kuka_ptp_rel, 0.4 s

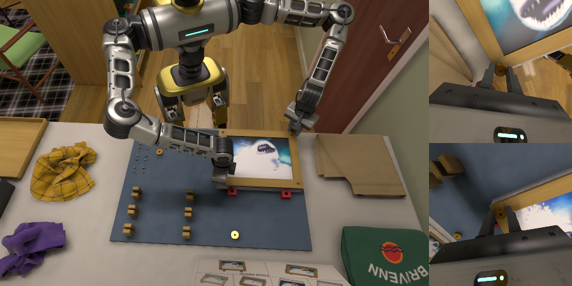R joints 87 16 -115 83 -90 64 -168, 455 -51 878, 0 0 -100, -83 56 0, 25. L joints 82 65 -108 111 -102 68 166, 381 295 890, 0 -1 -100, -89 -46 0, 25. Torso joints 480. Base. Camera 786 -208 1726, -48 19 -86, 37 93 0

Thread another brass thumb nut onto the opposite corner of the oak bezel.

R: GRIP(0.0)
L: PTP_REL {A1 -1.56, A2 -0.87, A3 -0.39, A4 -1.26, A5 -1.02, A6 -1.42, A7 0.83}
L: GRIP(0.2)
